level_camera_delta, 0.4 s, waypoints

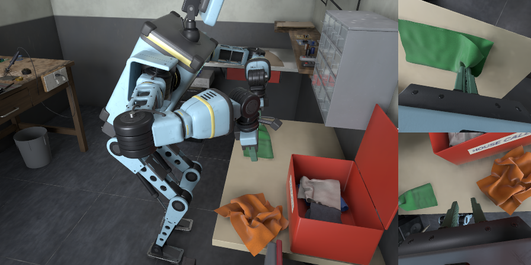R 180 520 793, 26 94 20, -16 24 -96, 30. L 274 606 1182, 13 98 -11, 17 9 98, 2. Base. Camera 672, 0 49 87, 100 0 0

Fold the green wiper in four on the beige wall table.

R500500501498499500500 L506529539489502502498 B500500500
